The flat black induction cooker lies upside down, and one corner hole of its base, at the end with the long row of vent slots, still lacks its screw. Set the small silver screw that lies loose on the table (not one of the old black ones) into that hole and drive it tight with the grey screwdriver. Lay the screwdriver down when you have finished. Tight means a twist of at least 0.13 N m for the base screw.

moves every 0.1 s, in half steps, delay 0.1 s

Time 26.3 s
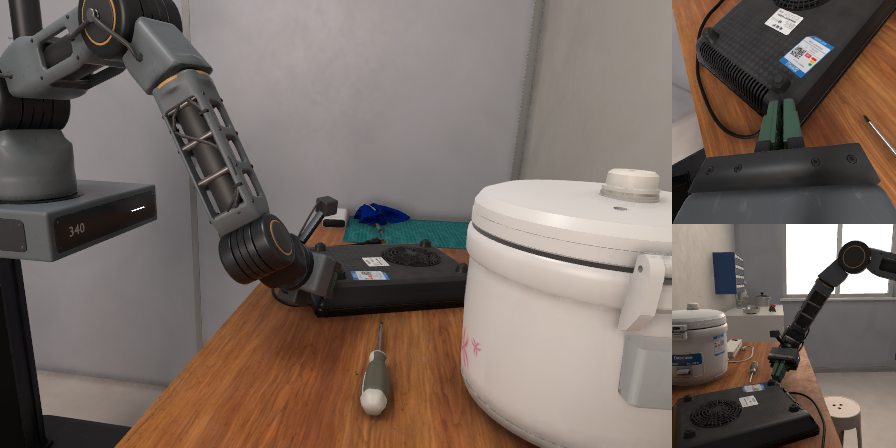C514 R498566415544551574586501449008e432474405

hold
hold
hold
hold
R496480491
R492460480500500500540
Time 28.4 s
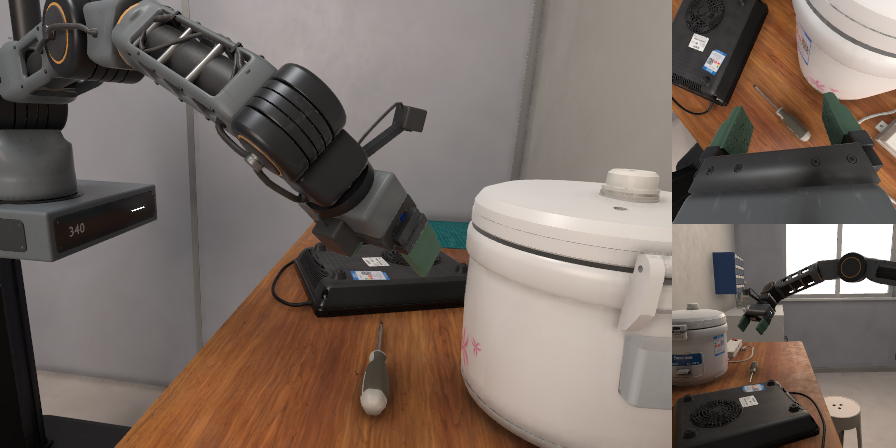C514 R516536364553568550568500427087e427481393

R500500500
hold
R500508502e500504502
R500524500e500520502
R500540500e500534500
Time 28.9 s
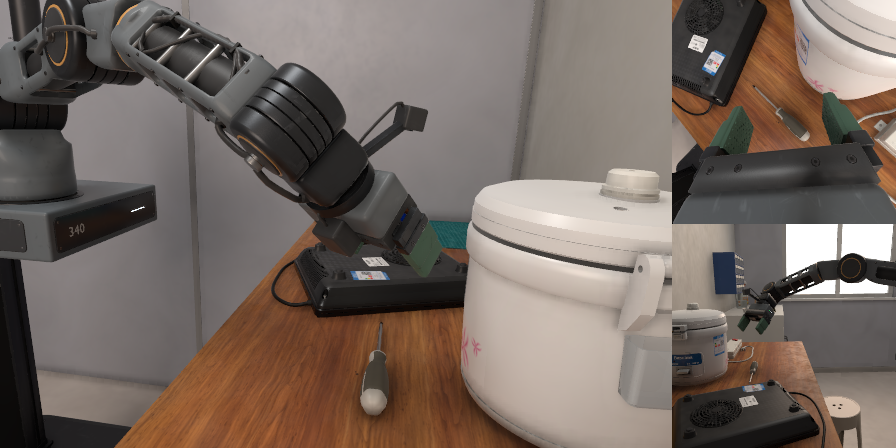C514 R516537364554568550568500426087e427483393

R500546500e500540500
R500542500e500540502
R500538500e500540502
R500540500e500540500
R500536500e500536500
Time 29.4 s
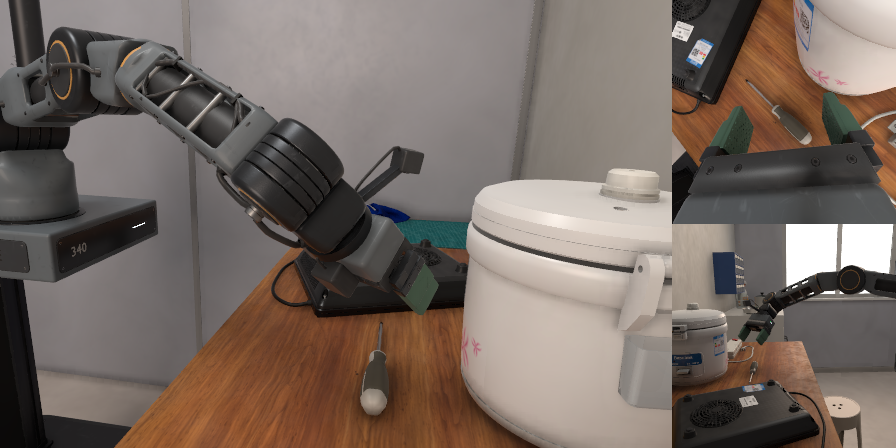C514 R516548364554568550568500426087e427494393

R500536500e500536502
R500536500e500536502
R500536500e500536502
R500534500e500534500
R500528500e500530502
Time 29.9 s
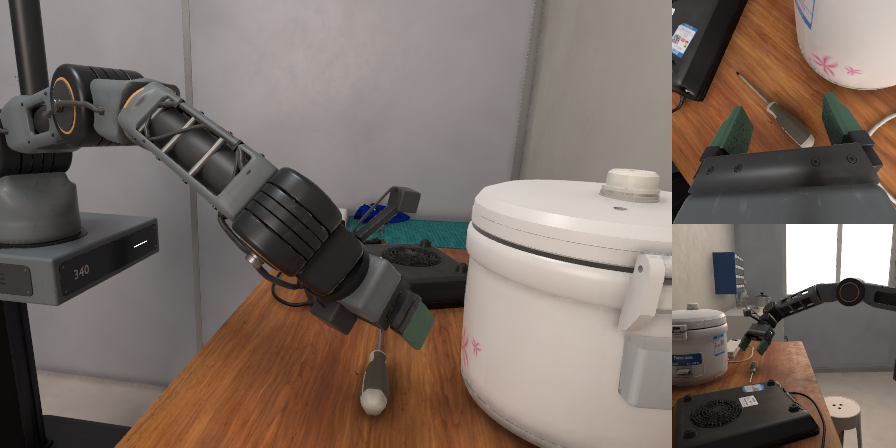C514 R516558364554568550568500426087e427503393

R500516500e498520501
Re498510501
hold
hold
hold
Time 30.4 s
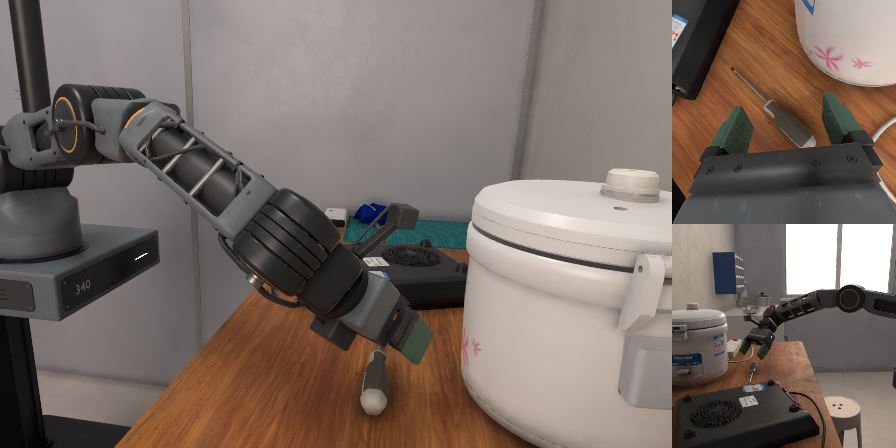C514 R516560364554568550568500426087e427506393

R494516499
R490532498498500500500
R492544498
R496546499
R498542500
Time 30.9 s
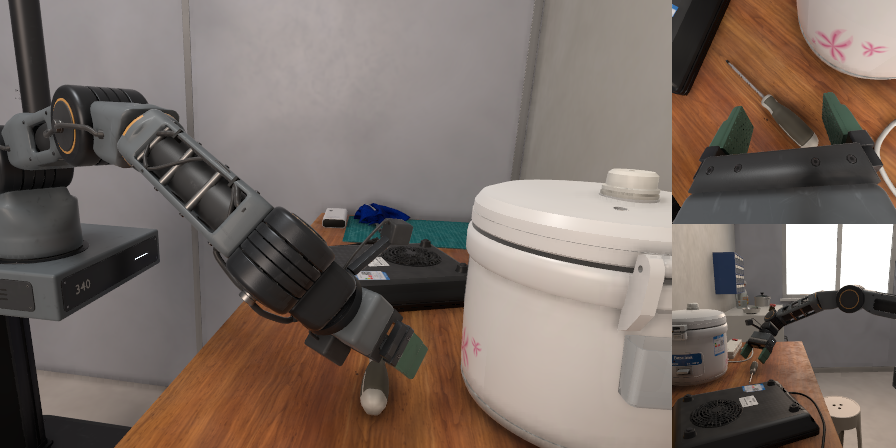C514 R514567364554568549568500426087e427508392

R500532500
R500522500
R500518500
R500510500
hold
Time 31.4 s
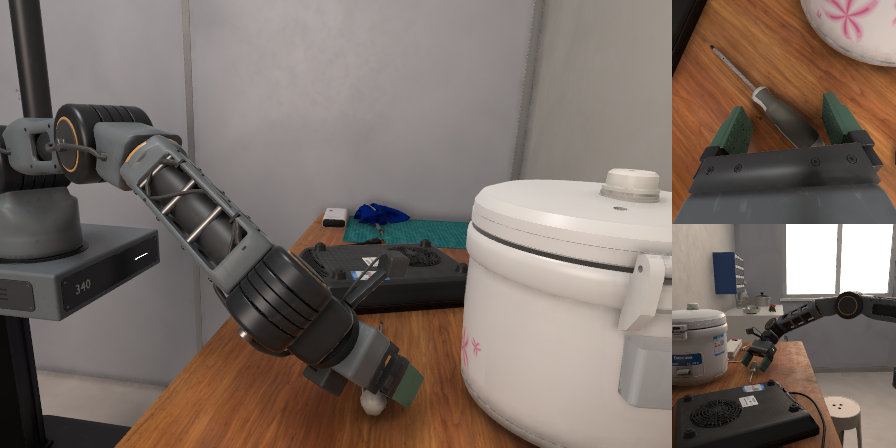C514 R514574364554568549568500427087e427512392

hold
R500500500500502500460
R500500500500502500460
R500500500500500500460
hold
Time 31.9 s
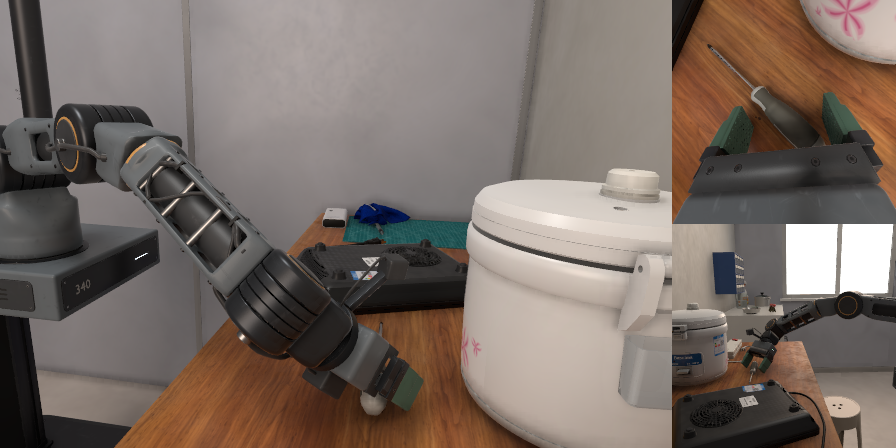C514 R514574364554568549567499426082e427512392

R500502500500500502460
R500500500500500500460
R500500500500500500460
R500500500500500500460
R500500500500500500490
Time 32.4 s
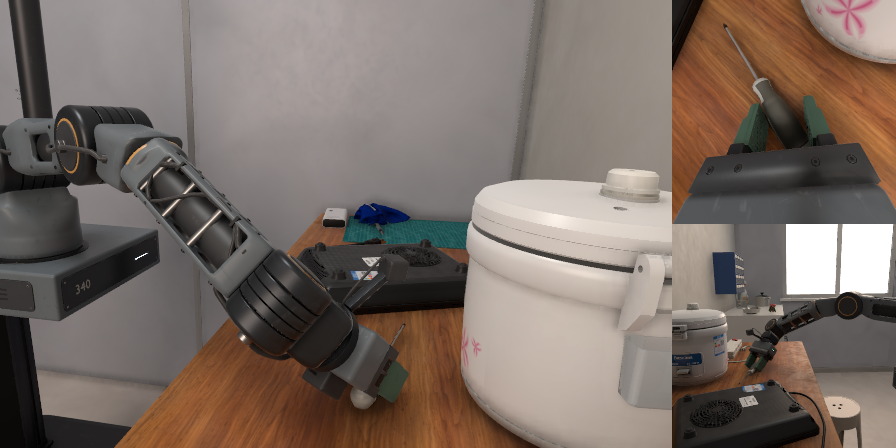C514 R514574364554568549567500426037e427512392

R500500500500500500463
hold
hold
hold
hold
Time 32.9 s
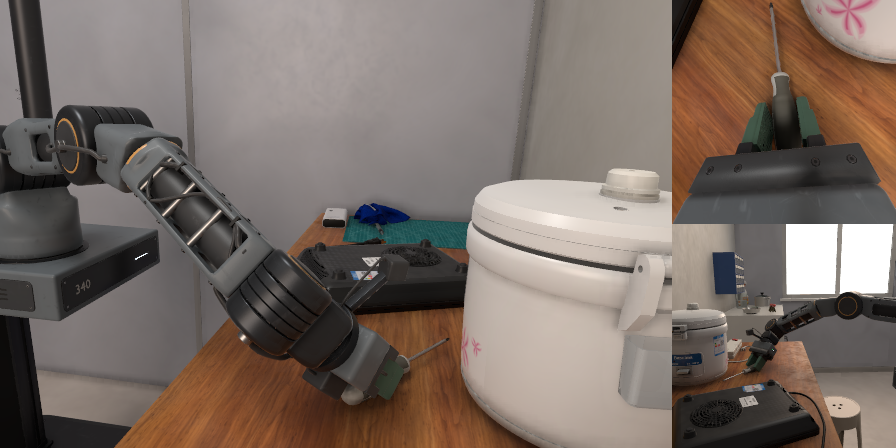C514 R514575364554568549567500426031e427512392

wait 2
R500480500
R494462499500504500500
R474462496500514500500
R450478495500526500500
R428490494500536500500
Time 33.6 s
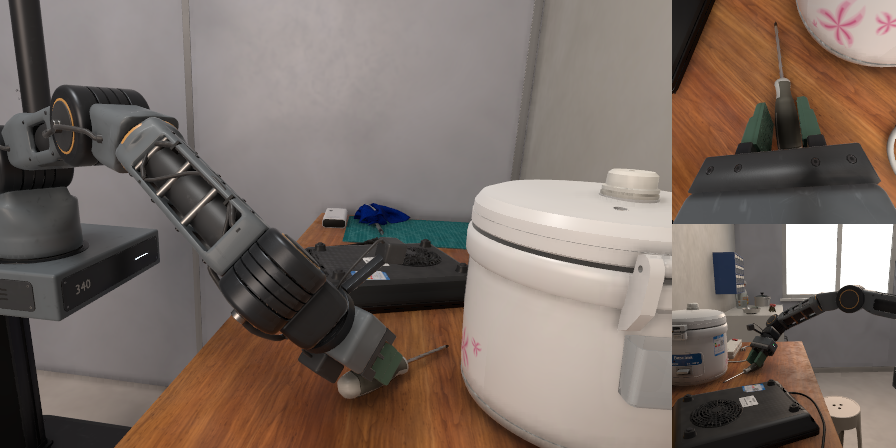C514 R511569363557568545562500422032e424498393

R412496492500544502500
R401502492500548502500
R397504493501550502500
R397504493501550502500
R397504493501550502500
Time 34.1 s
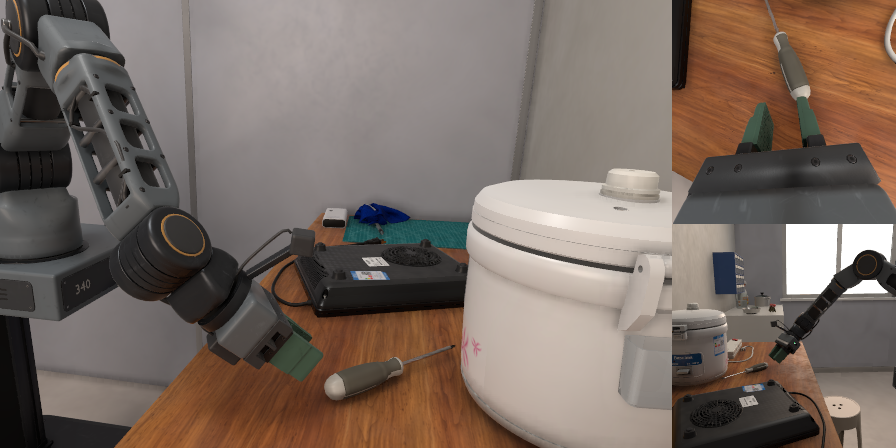C514 R487567361571568518525499403024e409473397

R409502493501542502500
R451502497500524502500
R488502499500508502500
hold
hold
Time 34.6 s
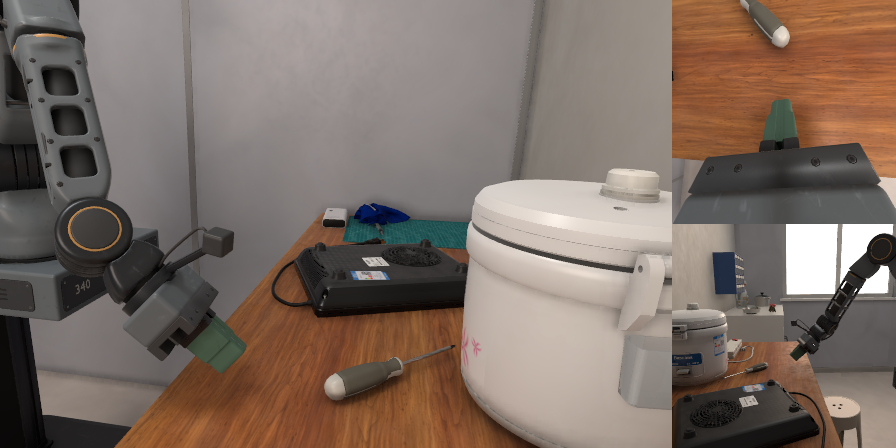C514 R473568360573568500500499400000e404467400

hold
R520490503500492500540
R544480506500484500540
R570472508500474500540
R586470510500466498540
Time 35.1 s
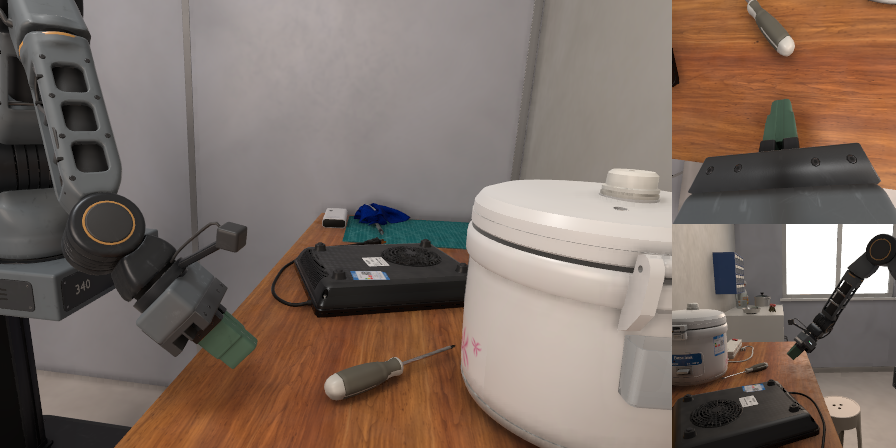C514 R479565361573568506508500400000e406469400

R596476512500460498540
R601484515500458498540
R599492515500460500537
R591496513500464500500
R572500510502472499500
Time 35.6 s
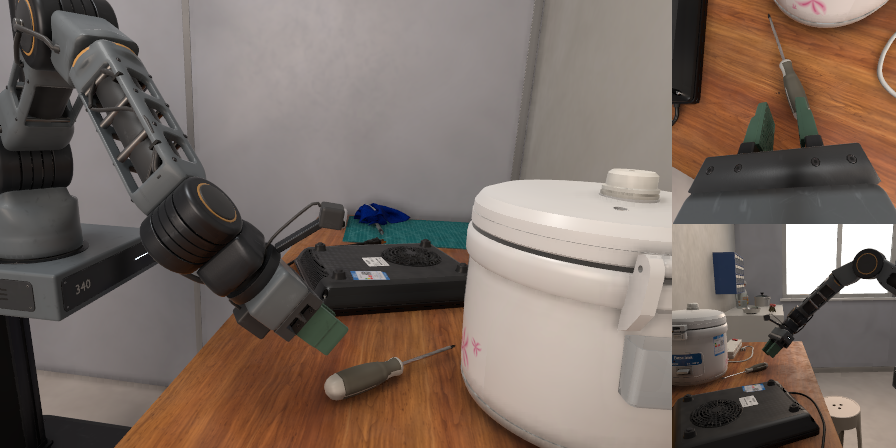C514 R504560364566569531543500410038e419484397

R548500505502480499500
R524500503500490498500
R508500502
hold
R500498498
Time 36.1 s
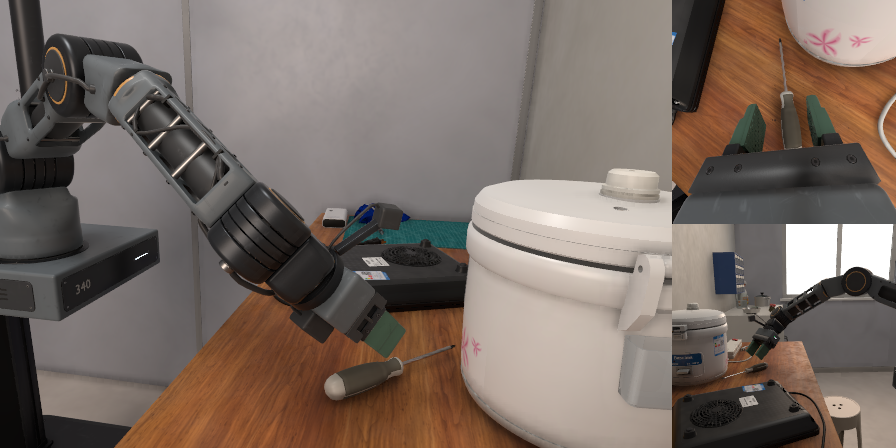C514 R513561365562568539553500415052e423492396

hold
hold
hold
R496516499
R494532499
R495544497
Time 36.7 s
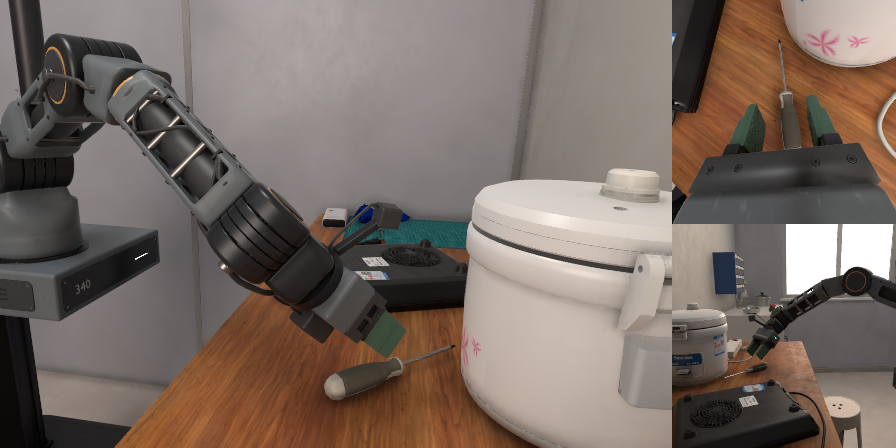C514 R512563365562568539553500415052e423493395

R496544499
R498540500
R500532500
R500524500
R500518500
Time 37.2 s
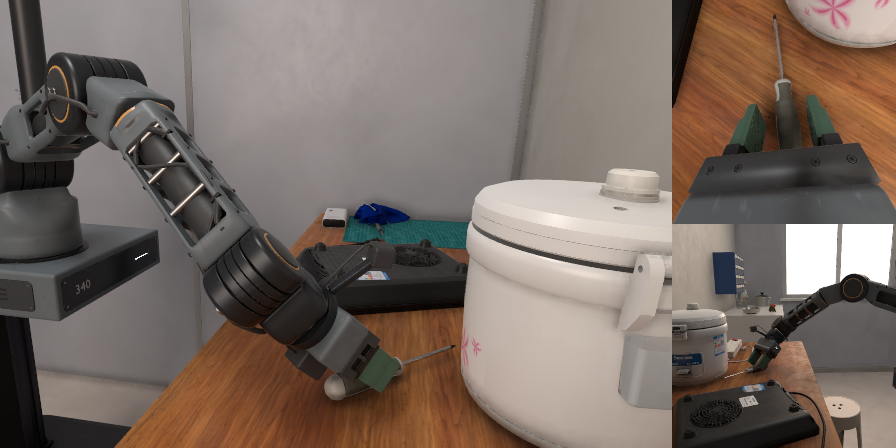C514 R512573365562568539553500415052e425498394

hold
hold
R500500500
R500500500500502500460
R500500500500502500460
